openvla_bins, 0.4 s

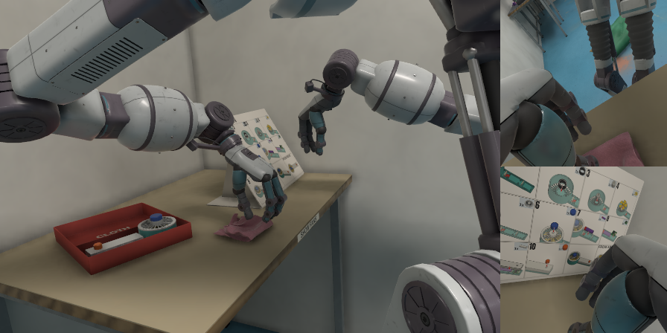R 192 -57 1124, 8 97 22, -38 -17 91, 32, tips 22 32 153, 30 84 155, 6 84 154. L 19 114 909, 9 97 21, -88 -2 47, 30, tips 22 -33 153, 30 -83 154, 6 -84 154. Base. Camera 358, -8 -97 -21

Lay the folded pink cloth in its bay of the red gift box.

128 128 128 128 128 128 68 128 128 128 128 128 128 128 128 128 129 143 131 128 128 128 66 128 129 128 128 127 128 128 128 128 128 128 128
